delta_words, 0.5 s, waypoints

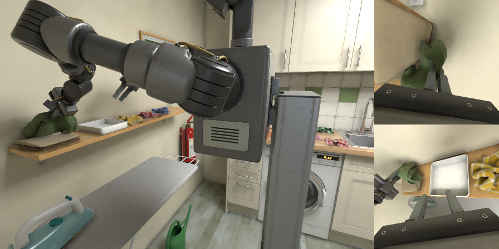R -342 91 988, -65 74 -15, 18 35 92, 45. L -556 140 801, -77 54 34, -49 -84 22, 7. Base. Camera 1451, 0 23 97, 100 1 0

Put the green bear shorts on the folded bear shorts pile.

R near 1 L down 14 near 37 tipaway 2 tipleft 6 close 2 B500500500
